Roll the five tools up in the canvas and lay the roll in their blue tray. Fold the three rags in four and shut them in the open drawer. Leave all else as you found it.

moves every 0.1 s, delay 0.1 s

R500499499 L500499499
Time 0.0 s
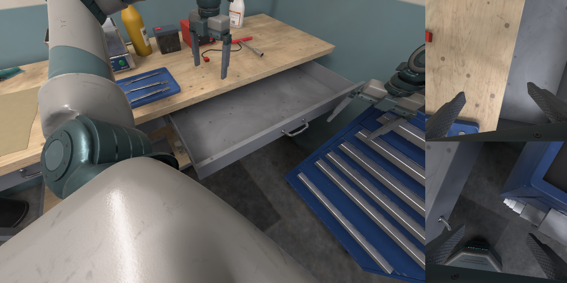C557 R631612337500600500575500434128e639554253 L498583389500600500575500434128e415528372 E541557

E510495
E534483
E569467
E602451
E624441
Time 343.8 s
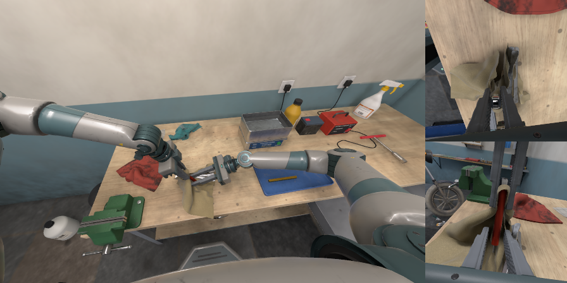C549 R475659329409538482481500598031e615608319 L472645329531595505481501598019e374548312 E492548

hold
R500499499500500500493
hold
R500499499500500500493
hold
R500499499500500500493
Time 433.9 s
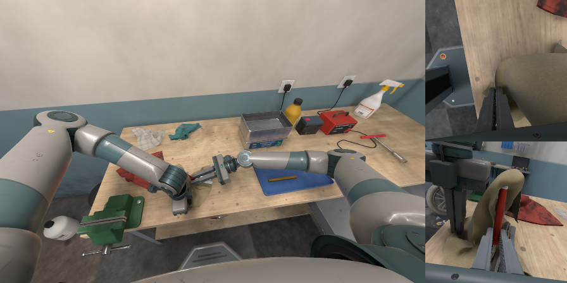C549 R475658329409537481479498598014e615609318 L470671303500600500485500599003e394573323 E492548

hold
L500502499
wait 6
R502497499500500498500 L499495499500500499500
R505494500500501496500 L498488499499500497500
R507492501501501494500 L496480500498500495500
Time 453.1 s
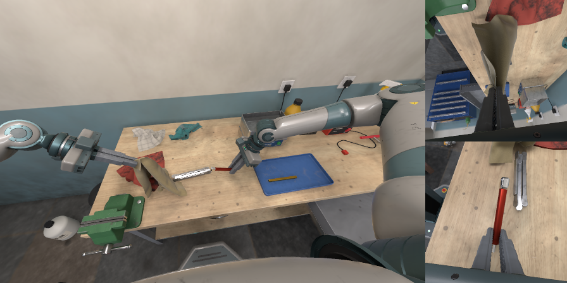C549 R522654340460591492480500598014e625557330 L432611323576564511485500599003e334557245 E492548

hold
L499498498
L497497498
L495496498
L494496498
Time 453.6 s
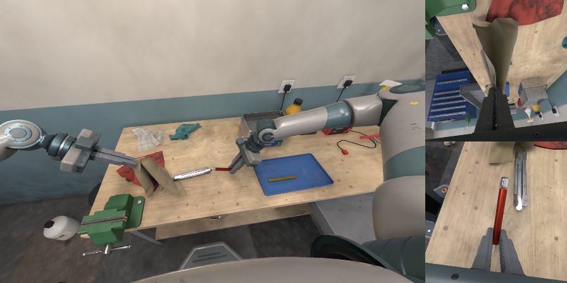C549 R522654340460591492480500598014e625557329 L432611323576564511485500599003e334557244 E492548

L496496498
hold
hold
hold
hold
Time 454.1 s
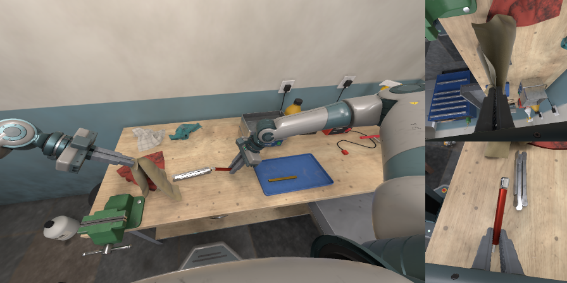C549 R522654340460591492480500598014e625557330 L430610323576564511485500599003e334557243 E492548

hold
L499498498
L497497498
L495496498
L494496498
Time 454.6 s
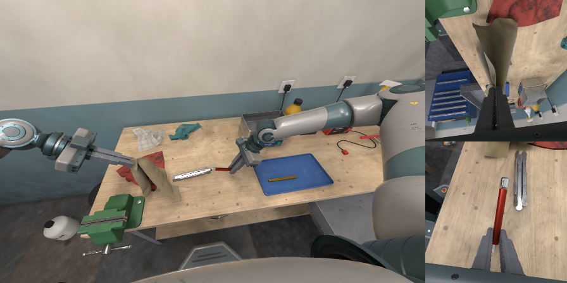C549 R522654340460591492480500598014e625557329 L429610323576564511485500599003e334557243 E492548

hold
hold
hold
hold
hold
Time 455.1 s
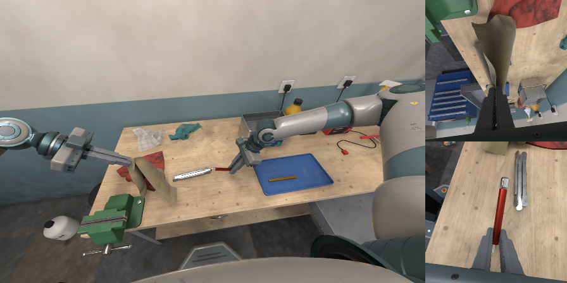C549 R522654340460591492480500598014e625557330 L428609322576564511485500599003e334556242 E492548

L499498498
L496497498
L494496497
L494496498
hold
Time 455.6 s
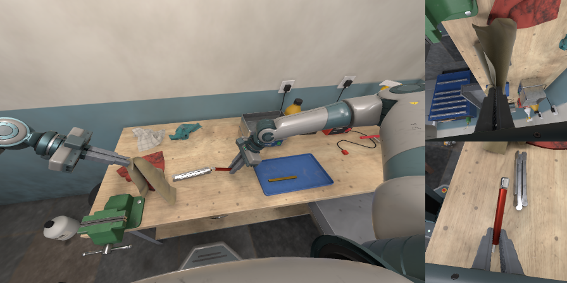C549 R522654340460591492480500598014e625557330 L426609322576564511485500599003e334556241 E492548

hold
hold
hold
L501498498
hold
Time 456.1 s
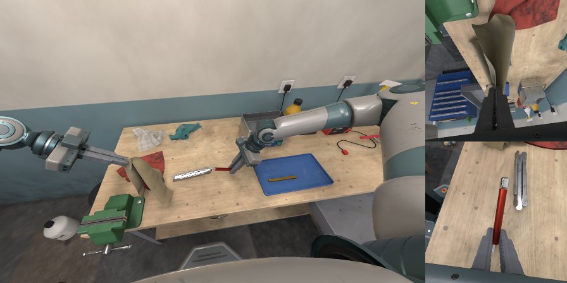C549 R522654340460591492480500598014e625557330 L425608322576564511485500599003e333556240 E492548

L499497498
L497497498
L495496498
L494496498
hold
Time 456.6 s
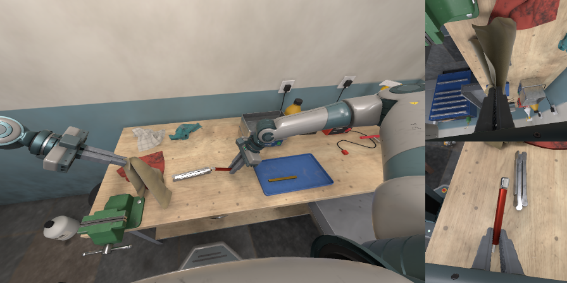C549 R522654340460591492480500598014e625557330 L424607322576564511485500599003e333556239 E492548

hold
hold
hold
hold
L499498498
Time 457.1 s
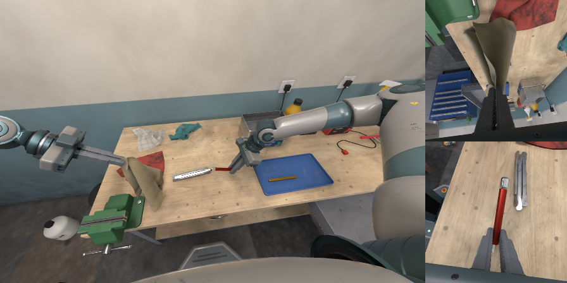C549 R522654340460591492480500598014e625557330 L423607322576564511485500599003e333556238 E492548

L497497498
L495496498
L494496498
hold
hold
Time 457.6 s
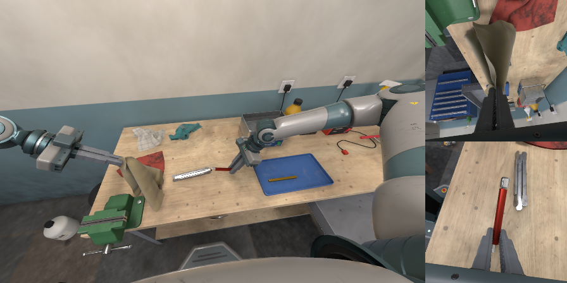C549 R522654340460591492480500598014e625557330 L422606321576564511485500599003e333556237 E492548

hold
hold
hold
hold
hold
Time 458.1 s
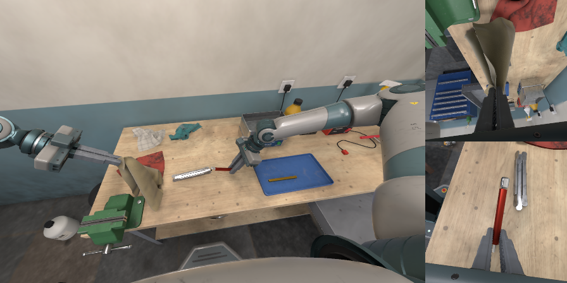C549 R522654340460591492480500598014e625557330 L421606321576564511485500599003e333556237 E492548

hold
hold
hold
hold
hold
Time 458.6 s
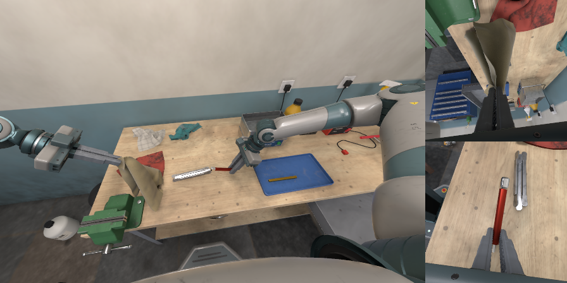C549 R522654340460591492480500598014e625557330 L421606321576564511485500599003e333556237 E492548

hold
hold
hold
hold
hold
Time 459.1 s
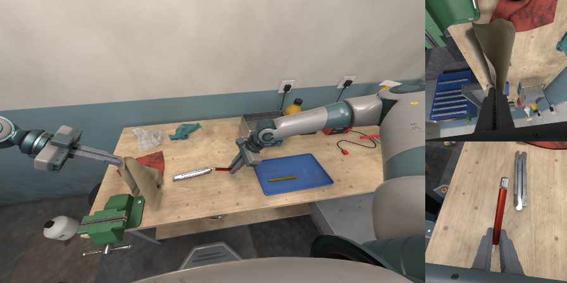C549 R522654340460591492480500598014e625557330 L421606321576564511485500599003e333556237 E492548

hold
hold
hold
hold
hold
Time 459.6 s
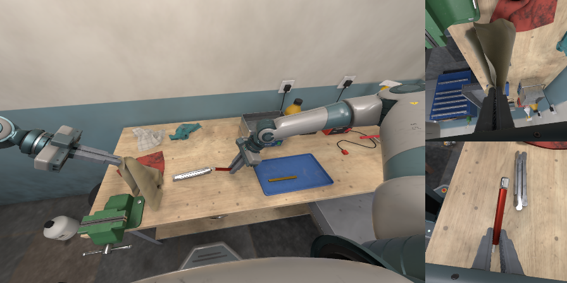C549 R522654340460591492480500598014e625557330 L421606321576564511485500599003e333556237 E492548

hold
hold
R513498501501501497500
R527496503501501494500
R543494506502502491500
R552493508502501489500 L501498498
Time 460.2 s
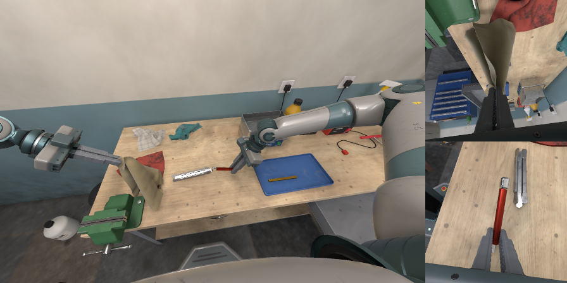C549 R525654340462592493481500598014e626556328 L421606321576564511485500599003e333556237 E492548

R558492509502502487500e519485482
R561493510502502486500e520484481
R561494510502502487500e521486479
R561496510502501488500e519490479
R560499510502501489500e522500476
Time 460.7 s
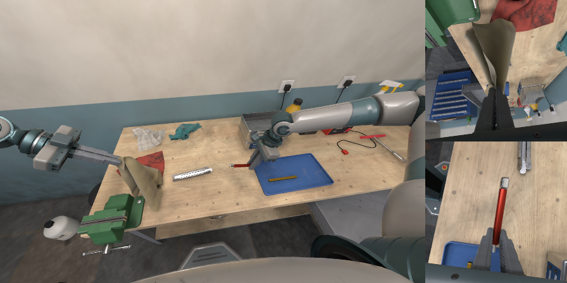C549 R548651344478598496484500599014e636550320 L421606321576564511485500599003e333556237 E492548

R561502509502501490500e522507474
R562505510502501491500 Le499498504
R563508510501501492500
R561511509501501492500
R557515508501501493500
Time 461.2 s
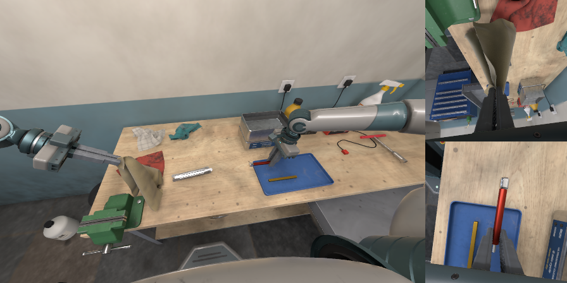C549 R573652349491600499485500599014e645550308 L421605321576564511485500599003e333556237 E492548

R548518507501501494500
R539521505e510515487
R529530504e504518493
R521537502501500499500
R512530501
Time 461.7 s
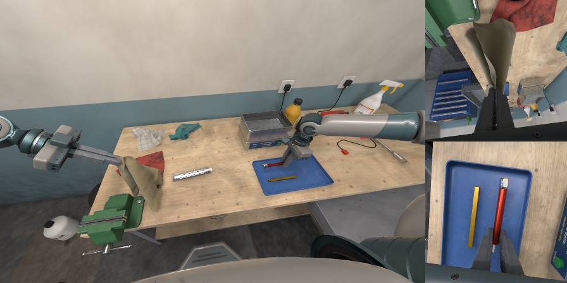C549 R593660352499600499486501599014e650555301 L421605321576564511485500599003e333555237 E492548

hold
hold
hold
hold
hold
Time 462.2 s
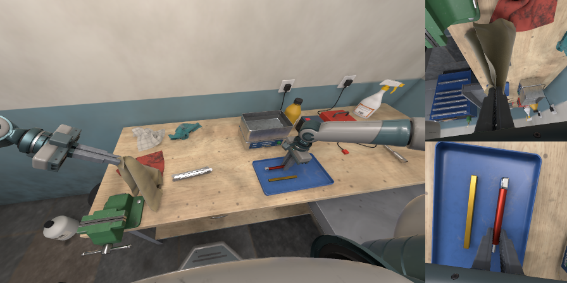C549 R596668352499600500486500599014e650558301 L421605321576564511485500599003e333555237 E492548

R500500499
R500501499
R500503499
R500504499
R500504499
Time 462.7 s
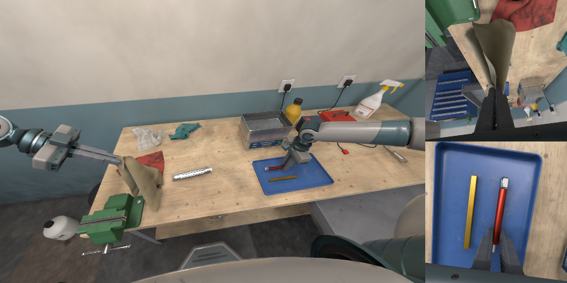C549 R596668352499600500486500599014e650558301 L421605321576564511485500599003e333555237 E492548

R500503499
hold
R500498499
hold
hold
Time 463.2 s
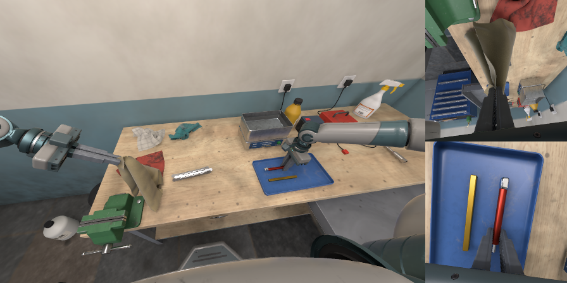C549 R596669352498600500486500599014e650559302 L421605321576564511485500599003e333555237 E492548

hold
R500499499
hold
R500499499500500500504
hold
R500500499500500500510
R500500499500500500506
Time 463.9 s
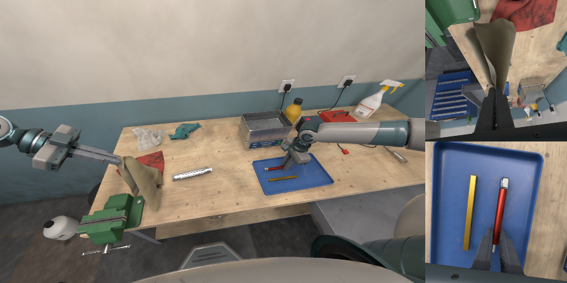C549 R595669352499600500486500599014e650558302 L421605321576564511485500599003e333555237 E492548

R501500499500500500506
hold
hold
R500499499
R500498499500500500505
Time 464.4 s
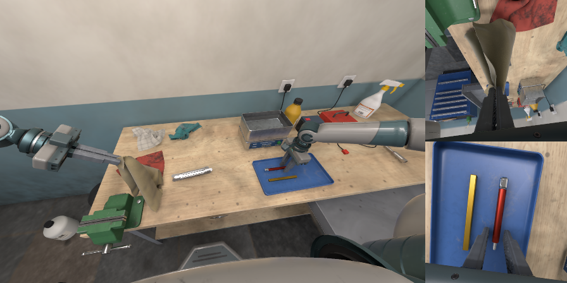C549 R596669352499600500486500599030e650558302 L421605321576564511485500599003e333555237 E492548

R499494499
R498487499
R497477499
R495470498500500500506
R494468498
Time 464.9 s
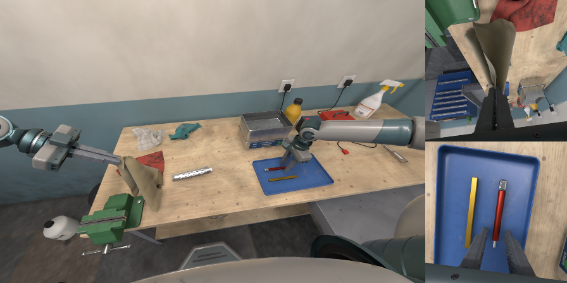C549 R595665352499600500486500599041e650557301 L421605321576564511485500599003e333555237 E492548

R491471498500500500503
R486478497
R479483498500500500503
R471486497500499500500
R464487497500499500504e484492524
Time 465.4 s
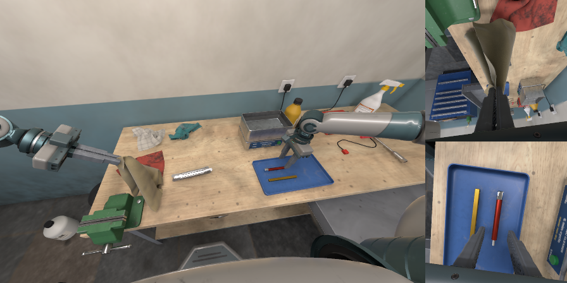C549 R590655352499600500486500599047e650555301 L421605321576564511485500599003e333555237 E492548

R455487496
R448488497500499500503
R442489496500498500500
R438490496500498500500e460495545
R435491496500498500500e454494547
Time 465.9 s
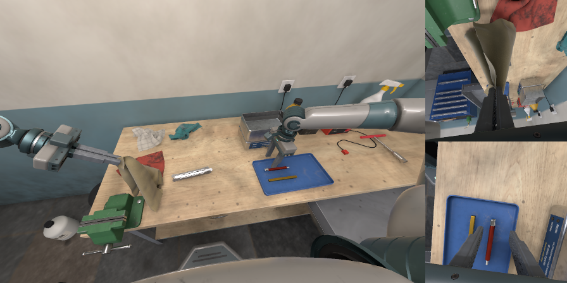C549 R569650351500600500484500599054e642552313 L421605321576564511485500599003e333555237 E492548

R433492496500498500506e450495547
R432493495500498500500e445497546
R432493495500497500503e444496543
R433495495
R435496495500498501503
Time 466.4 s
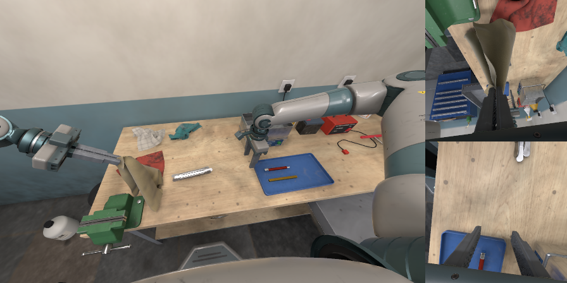C549 R542647350501600500481500598063e622550332 L421605321576564511485500599003e333555237 E492548

R438497495500498501500
R440498495
R441501495500498500500e442504524
R439504495e439505522 Le500499503
R437506494500498501500e437507519
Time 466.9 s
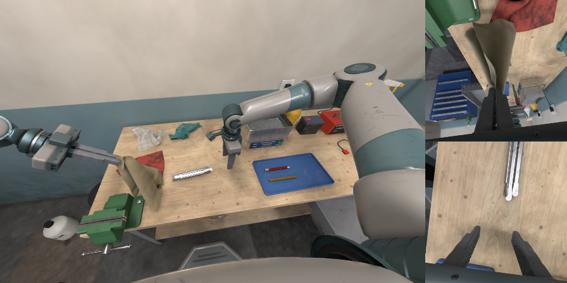C549 R515646348501600500478500598066e598550345 L421604321576564511485500599003e333555236 E492548

R435507494500498501503e435509516 Le500496503
R436510493e436513513
R439510494e437513509
R444510494501499501500
R450510495501498501500
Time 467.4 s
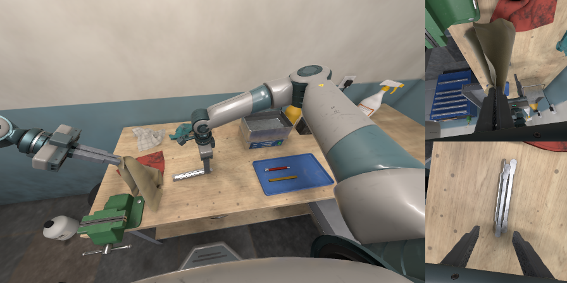C549 R489651346501600500476501597069e571554351 L421605321576564511485500599003e334555236 E492548

R458508495
R468505497
R481503497
hold
hold
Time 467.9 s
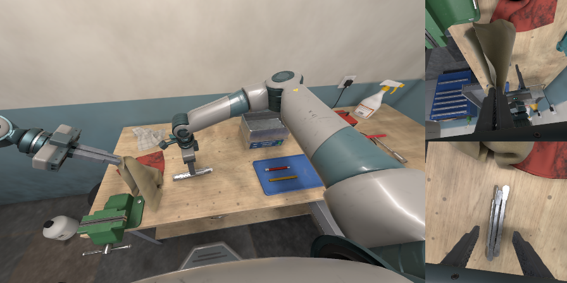C549 R474653345500600500475500597069e555558352 L421605321576564511485500599003e334555237 E492548

hold
hold
hold
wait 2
R503499500
hold
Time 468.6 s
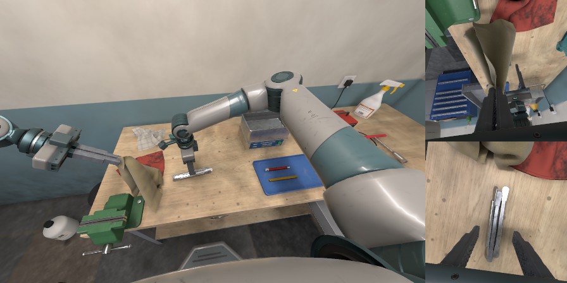C549 R474653345500600500475500597069e554558352 L421605321576564511485500599003e334555237 E492548

hold
hold
hold
R501506499500500500497 Le500494503
R501513499
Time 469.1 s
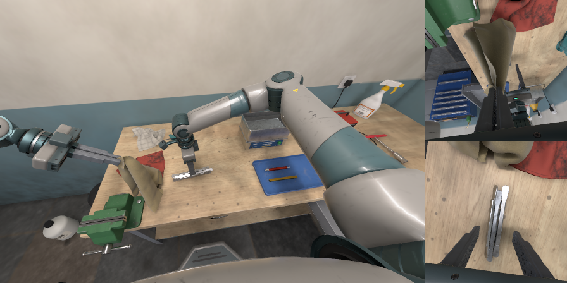C549 R474654345500600500475500597068e555558352 L421605321576564511485500599003e334555237 E492548

R501522499500500500497
R501527499500500500493
R501528499
R501527499500500500494
R501524499
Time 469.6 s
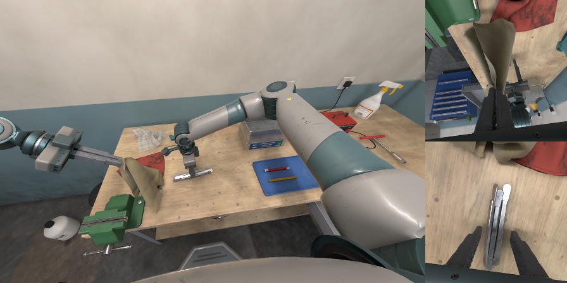C549 R474665345500600500475500597053e553565351 L421607321576564511485500599003e334555237 E492548

R501521498
R501514499
hold
hold
hold
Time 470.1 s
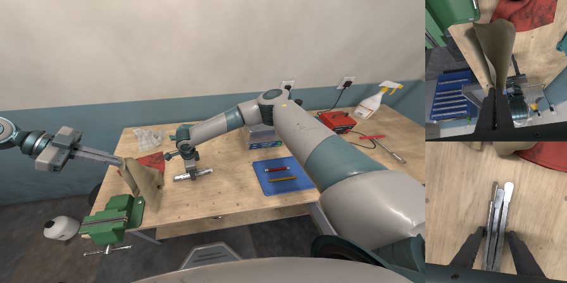C549 R474672345500600500475500597053e552571351 L421607321576564511485500599003e334555237 E492548

hold
R502499499500500500495
hold
hold
R501499499
R501499499500500501496
